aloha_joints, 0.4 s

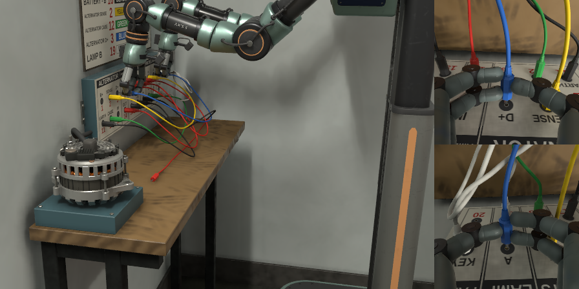R joints 40 -10 66 -8 -97 -87, 647 -157 192, 16 0 -99, -1 100 0, 6, tips 0 -13 128, 12 11 130, -12 11 130. L joints 40 -10 67 -9 -97 -86, 645 153 192, 16 0 -99, 1 100 0, 6, tips 0 12 128, 12 -11 130, -12 -11 130. Torso joints 819. Base. Camera 113 1509 501, 20 -93 -30, -98 -21 1
[0.691, -0.180, 1.164, -0.154, -1.696, -1.508, 0.05, 0.000, 0.012, 0.128, 0.012, -0.011, 0.130, -0.012, -0.011, 0.130, 0.695, -0.169, 1.159, -0.143, -1.695, -1.512, 0.05, 0.000, -0.013, 0.128, 0.012, 0.011, 0.130, -0.012, 0.011, 0.130, 0.819, 0.000, 0.000, 0.000]

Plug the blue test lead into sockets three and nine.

[0.727, -0.171, 1.093, -0.141, -1.658, -1.501, 0.00, 0.000, -0.002, 0.119, 0.012, 0.003, 0.122, -0.012, 0.002, 0.123, 0.728, -0.164, 1.096, -0.136, -1.661, -1.509, 0.00, 0.000, 0.002, 0.119, 0.012, -0.003, 0.122, -0.012, -0.002, 0.123, 0.819, 0.000, 0.000, 0.000]
